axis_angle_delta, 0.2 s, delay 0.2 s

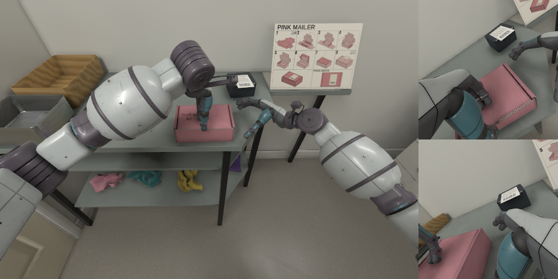R 810 -125 44, -3 89 -45, 100 4 2, 119, tips 21 -35 140, 30 150 139, 6 150 141. L 746 19 93, -14 -1 -99, -99 -3 14, 45, tips 21 -25 153, 30 -92 154, 6 -90 154. Base. Head 0 46. Camera 230 0 527, 70 0 -72, 0 -100 0

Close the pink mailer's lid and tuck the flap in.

right position: 0.1 -1.0 1.5; rotation: -0.78 -0.59 -0.19 2.5; thumb: 0.0 0.6 0.3; index: 0.0 -0.5 0.5; middle: 0.0 -0.6 0.5
left position: -0.1 0.0 1.5; rotation: 0.01 0.69 -0.73 1.3; gripper: 3.7; thumb: 0.0 -0.5 0.0; index: 0.0 0.7 0.0; middle: 0.0 0.4 0.0
base: 0.0 0.0 0.0
head: 0.1 -0.1
